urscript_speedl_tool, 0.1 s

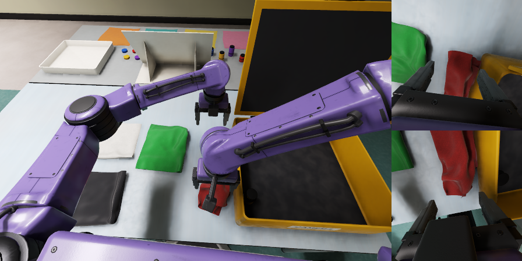R 55 509 168, 2 100 0, 100 -2 -9, 91. L 59 516 414, 1 100 0, 100 -1 -4, 91. Base. Head 6 54. Camera 643, 0 81 58, 100 0 0

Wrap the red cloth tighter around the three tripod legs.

speedl(in_tool([-0.017, 0.004, 0.119, -0.06, 0.00, 0.11]), a=5) # right
rq_move(0) # right
speedl(in_tool([-0.021, 0.022, 0.117, -0.07, 0.00, 0.00]), a=5) # left
rq_move(0) # left
set_base([0.000, 0.000, 0.00])
set_head([0.00, 0.00])
